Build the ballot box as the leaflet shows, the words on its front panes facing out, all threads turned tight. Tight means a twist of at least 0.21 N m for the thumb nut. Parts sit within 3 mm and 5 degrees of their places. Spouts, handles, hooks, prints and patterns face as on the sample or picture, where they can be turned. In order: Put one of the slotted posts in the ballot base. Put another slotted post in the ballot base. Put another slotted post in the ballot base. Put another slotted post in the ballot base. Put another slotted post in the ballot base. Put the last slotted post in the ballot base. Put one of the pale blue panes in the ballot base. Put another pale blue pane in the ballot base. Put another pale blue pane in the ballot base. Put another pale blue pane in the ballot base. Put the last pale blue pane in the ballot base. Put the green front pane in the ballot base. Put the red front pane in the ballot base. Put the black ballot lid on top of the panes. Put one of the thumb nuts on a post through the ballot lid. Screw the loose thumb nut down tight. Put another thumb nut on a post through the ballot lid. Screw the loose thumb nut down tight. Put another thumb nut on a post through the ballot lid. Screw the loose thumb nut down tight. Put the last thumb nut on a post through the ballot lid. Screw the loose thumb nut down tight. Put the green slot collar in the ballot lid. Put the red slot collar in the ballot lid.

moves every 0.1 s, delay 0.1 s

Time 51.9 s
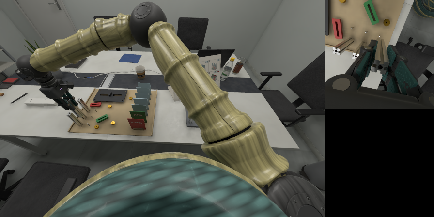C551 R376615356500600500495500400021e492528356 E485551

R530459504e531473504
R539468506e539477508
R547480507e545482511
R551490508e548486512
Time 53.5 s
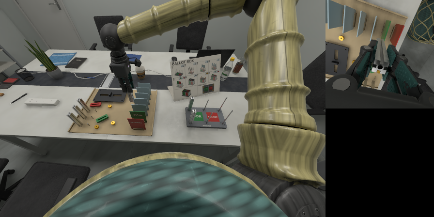C551 R462600368499600500495500400021e578513362 E485551

R553501507e552507488
R553501508e552508487
R553500508e552509485
R553500508e551512483
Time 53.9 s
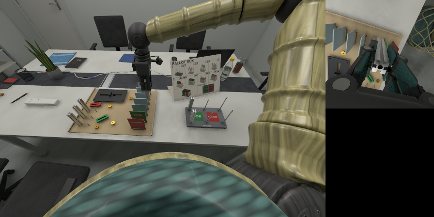C551 R485600372499600500495500400021e601516356 E485551

R553501508e551513480
R553500508500499499500e549514478
R553500508e548516477
R552500508e547517475
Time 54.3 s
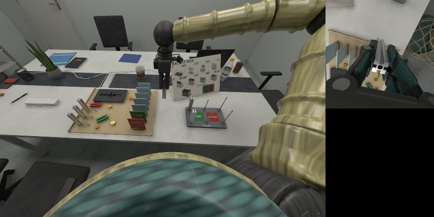C551 R509600375500600500496500400021e624523346 E485551

R552500508e544519474
R552500508e543521472
R553500508e541522471
R553500508e539524470
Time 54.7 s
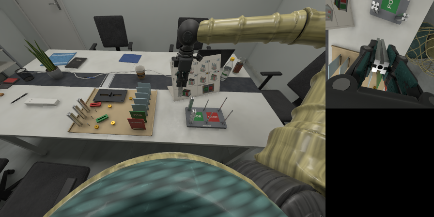C551 R532599378500600500496500400021e643532334 E485551

R553501508
R552501508
R553499509
R552500508
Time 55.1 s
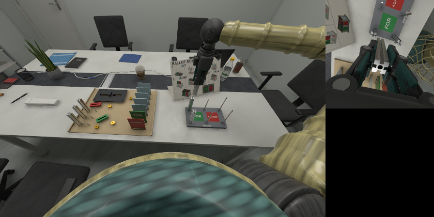C551 R555600382500600500496500400021e658543320 E485551

R550503508499500500500
R546507508
R534515506500500499500
R522522503
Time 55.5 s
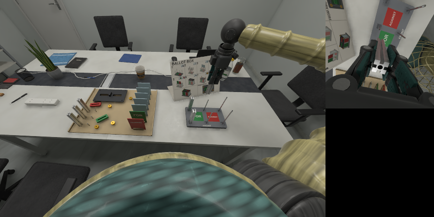C551 R574603385499600499496499400021e666554309 E485551

R511522501
R503516501
R500507500
hold
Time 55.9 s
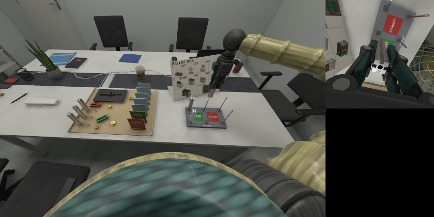C551 R578610385500600499496499400021e668557307 E485551

hold
hold
hold
R499504501e500503501
R499509502e500505502
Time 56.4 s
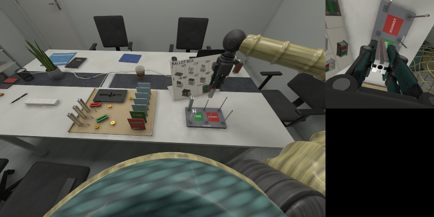C551 R578610385500600499496499400021e668558307 E485551

R499513502
R499514501500501500500
R499511500
R500508500
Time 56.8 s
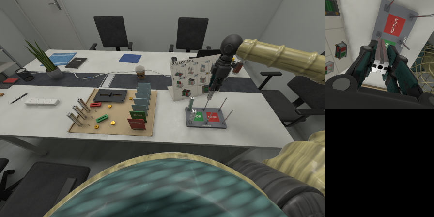C551 R577616386500600499495499400021e668559308 E485551

hold
R500501499
hold
hold
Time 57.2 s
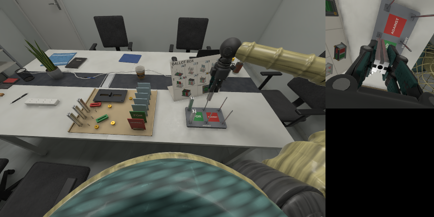C551 R578618386500600499495499400021e668560308 E485551

hold
hold
R499499500
hold
R499499500
R499499500
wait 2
R499504500
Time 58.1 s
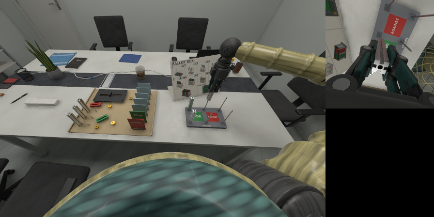C551 R578618386500600499495499400021e668559308 E485551

R499510500
R499517500
R500523500
R500526499
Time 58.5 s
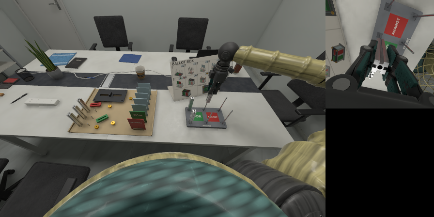C551 R577625386500600499495499400021e668560308 E485551

R499527499
R499527500
R500526500
R500525500501500501500
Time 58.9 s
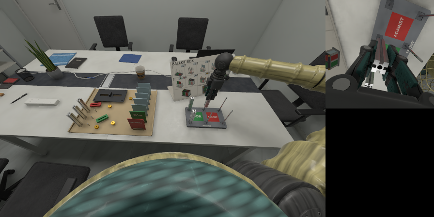C551 R578638386500600499495499400021e667562309 E485551

R499524500
R499519501500500500500
R499513501
R499509501
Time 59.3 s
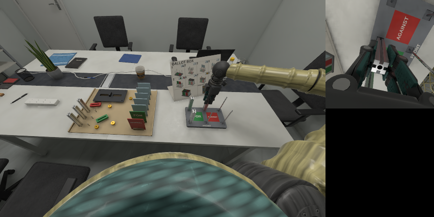C551 R577646386500600500495500400021e667563311 E485551

R499507501
hold
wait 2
R499500500
hold
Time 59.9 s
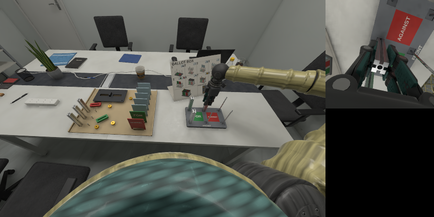C551 R578648386500600500495500400021e667563311 E485551

hold
hold
R499500500500500500521
R499500501
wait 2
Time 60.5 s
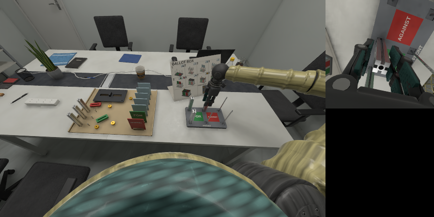C551 R577648386500600500495500400043e667563311 E485551

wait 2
R499499500
hold
R499497500
R499492499
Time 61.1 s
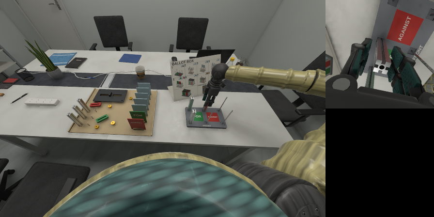C551 R577648386500600500495500400043e667563311 E485551

R499482499
R500469500
R500459500
R499451500
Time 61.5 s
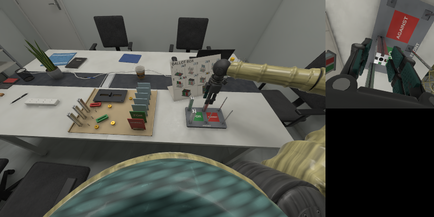C551 R577638386500600500495500400043e668561309 E485551

R499447500
R499446500
R499447500
R498450501e497490503
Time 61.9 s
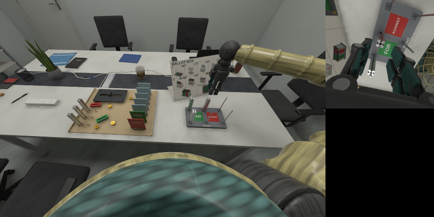C551 R577615386499600500495500400043e668557307 E485551

R493458501
R484471502
R472482503
R459493504
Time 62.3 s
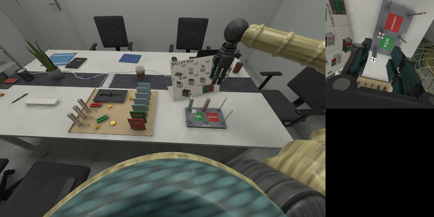C551 R573599387499600500495500400042e664550312 E485551

R450499505500501499500
R447500506
R446500506500501500500e466473534
R445500505500501501500e463477534
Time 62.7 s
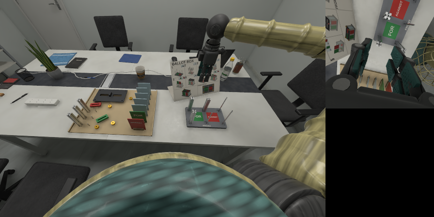C551 R551598389501600500494500400043e650536327 E485551

R445500505500502501500e461478533
R446500506e459478531
R445500506e457480530
R445500505501501501500e456483529
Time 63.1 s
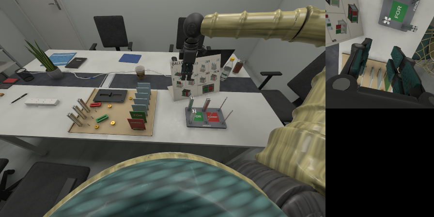C551 R528598392501600499492499400043e631526341 E485551

R445500506501502501500e455485527
R445500506e453487526
R446500506500501500500e452489524
R446500506e451491522
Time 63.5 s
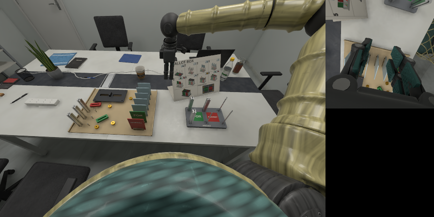C551 R504598395500600499490500401043e610520353 E485551

R446500506501502501500e451493520
R445500506e451494518
R445500506e450495516
R445500506500501501500e449497515
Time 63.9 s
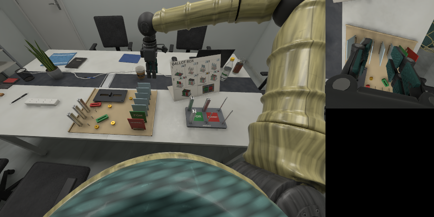C551 R480598397500600500488500401043e588517361 E485551

R446500506500502500500e449499513
R446500507e449501511
R445500506501501501500e449503509
R446500506501501501500e450503506
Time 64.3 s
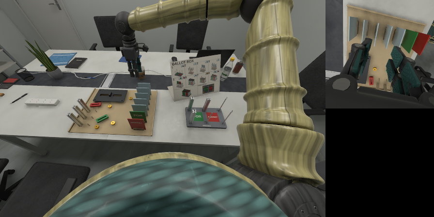C551 R456598400501600499486499401043e565517366 E485551

R446500506501501501500e449505505
R446500507501501501500e448506503
R446500507501501501500e447507501
R446500506501501500500e447509499
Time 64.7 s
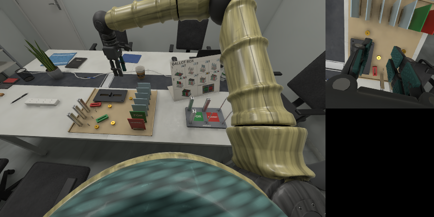C551 R432598403500600499485500401043e542520368 E485551

R447500506501501500500e448511497
R452500506501501501500e453510495
R461500505e462510495
R474499503
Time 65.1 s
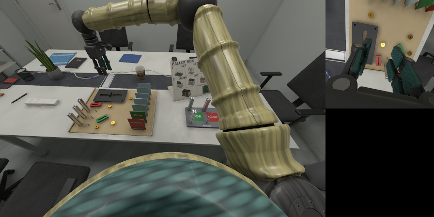C551 R410598405500600500483500401043e521524366 E485551

R486500502
R495500502
hold
hold
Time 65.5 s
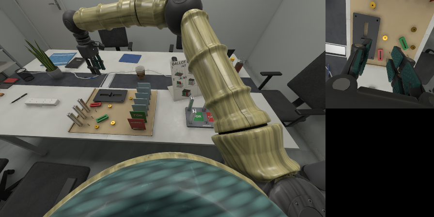C551 R405598406500600500483500401043e517525365 E485551

hold
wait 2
R501500500
hold
hold
